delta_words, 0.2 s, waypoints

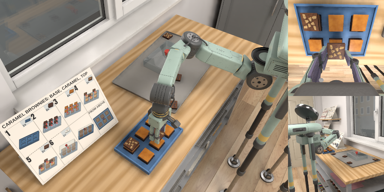R 59 888 594, 0 100 0, 60 -1 80, 49. Base. Camera 989, 0 74 67, 100 0 0

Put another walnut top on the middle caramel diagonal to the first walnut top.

R down 13 near 1 tipaway 0 close 4 B499500500
